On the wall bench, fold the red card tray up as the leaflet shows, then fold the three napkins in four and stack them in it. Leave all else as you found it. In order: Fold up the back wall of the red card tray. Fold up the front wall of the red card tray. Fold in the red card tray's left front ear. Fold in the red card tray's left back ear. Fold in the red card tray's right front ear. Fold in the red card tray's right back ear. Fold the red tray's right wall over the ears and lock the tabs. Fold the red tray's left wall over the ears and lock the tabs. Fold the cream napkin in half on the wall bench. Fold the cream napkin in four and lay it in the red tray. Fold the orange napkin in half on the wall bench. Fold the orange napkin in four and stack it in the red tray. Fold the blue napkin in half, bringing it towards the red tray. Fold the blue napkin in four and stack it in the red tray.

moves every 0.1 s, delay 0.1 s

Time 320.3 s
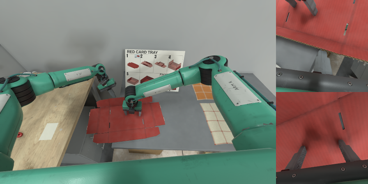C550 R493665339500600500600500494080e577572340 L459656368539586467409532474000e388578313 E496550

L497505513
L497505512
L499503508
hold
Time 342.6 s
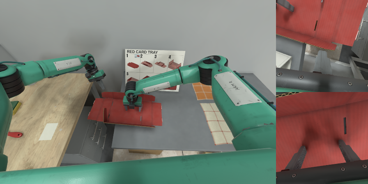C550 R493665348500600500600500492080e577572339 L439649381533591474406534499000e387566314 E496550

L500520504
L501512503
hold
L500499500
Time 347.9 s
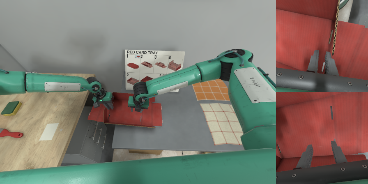C550 R500650337488599512599513495045e592564337 L456659346525597492403525506016e374560305 E496550

R507489467510499504500e508497498 L516502498503500507500e521494518
R502497459512500502485 L514503498503501507517
R500499457513500502500 L511502500503501507500
R500500457513499502485 L510503499503500507517
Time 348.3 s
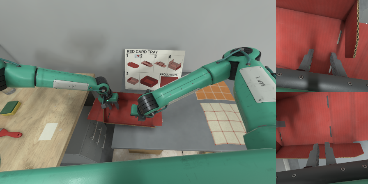C550 R502645321481594529598520499015e594564337 L462659346513599496401513507041e385555313 E496550

R500500457512499502500 L510502499503500507500
R501503465510499502500 L509502499502500507517
R501511481 L509503500502500508500
R501519494502500500500 L508504500502500506500
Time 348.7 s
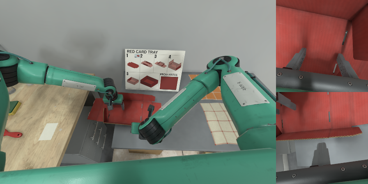C550 R503647308478589541597523503000e586573338 L466660346502600499400502507076e393554318 E496550

R501521499 L505505499501500503500
R500517499 L501506499
L500506499
R500502499 L500506499
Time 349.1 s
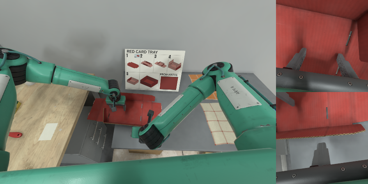C550 R503654308479588541597522503000e585578337 L467662346499600500400499507076e396555319 E496550

L500505498
L500505498
L500504499
L500504499
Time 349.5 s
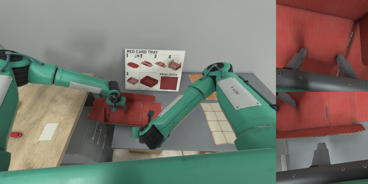C550 R503654308479589541597522503000e585578336 L467665346499600500400499507076e396557320 E496550

L500504499
L500505499
hold
hold
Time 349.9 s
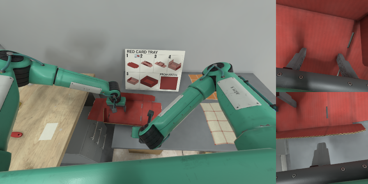C550 R503654308479588541597522503000e585578337 L467665347499600500400499507076e396557320 E496550

hold
hold
R499499500
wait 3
R499504511498502496500 L500507499
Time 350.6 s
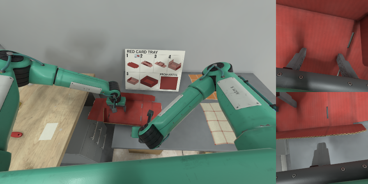C550 R502654308479588541597522503000e585578337 L467665347499600500400499507076e396557320 E496550

R498507521496503494500 L500508499
R498503524497502495500
R500497520
R500495519
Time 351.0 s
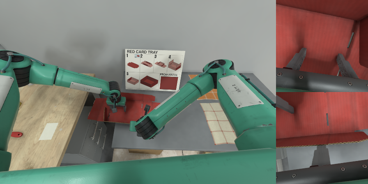C550 R502655317486591539599516500000e585574338 L467665347499600500400499507076e397557321 E496550

R500497518
R501500517e505491500
R501502518
R501504518
